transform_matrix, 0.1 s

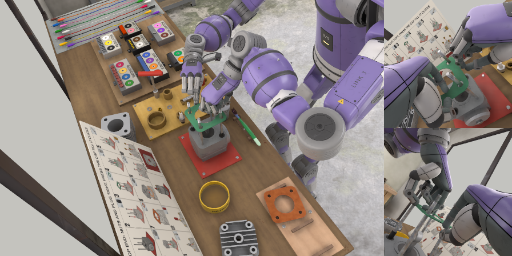R 465 -56 175, 40 70 -59, 30 51 81, 0, tips 15 32 124, 18 47 120, 6 44 74, -10 40 66. L 423 2 167, -2 6 -100, -100 -1 2, 4, tips 17 -33 106, 18 -59 108, 6 -45 64, -10 -41 57. Base. Camera 678 538 891, -18 -57 -80, -89 43 -11
right matrix: -0.866 0.295 0.404 0.465 0.500 0.512 0.698 -0.056 0.000 0.807 -0.591 0.175; gripper: 0.000; thumb: 0.015 0.032 0.124; index: 0.018 0.047 0.120; middle: 0.006 0.044 0.074; ring: -0.010 0.040 0.066
left matrix: 0.013 -1.000 -0.020 0.423 -0.998 -0.015 0.055 0.002 -0.056 0.019 -0.998 0.167; gripper: 0.004; thumb: 0.017 -0.033 0.106; index: 0.018 -0.059 0.108; middle: 0.006 -0.045 0.064; ring: -0.010 -0.041 0.057
base: 0.000 0.000 0.000

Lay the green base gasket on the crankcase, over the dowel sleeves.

right matrix: -0.868 0.294 0.400 0.470 0.496 0.513 0.700 -0.039 0.001 0.806 -0.592 0.176; gripper: 0.008; thumb: 0.015 0.031 0.124; index: 0.014 0.067 0.126
left matrix: 0.016 -1.000 -0.019 0.423 -0.999 -0.016 0.044 0.003 -0.044 0.019 -0.999 0.167; gripper: 0.001; thumb: 0.018 -0.034 0.105; index: 0.019 -0.056 0.106
